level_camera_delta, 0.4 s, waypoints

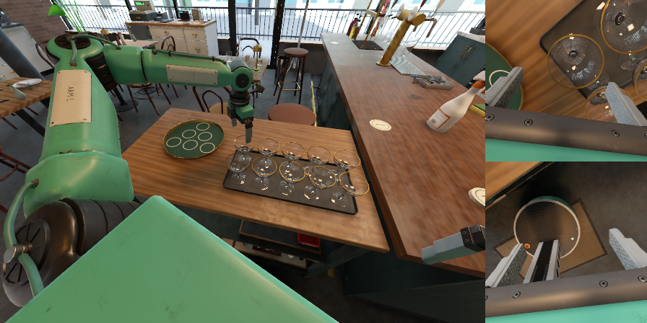R 341 283 28, 1 100 0, 84 -1 -53, 110. L -9 396 521, 1 100 0, 47 0 -88, 110. Base. Camera 564, 0 74 67, 100 1 0

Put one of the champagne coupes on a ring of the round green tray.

R500499501500500500500 L515523496500499500500 B501500500
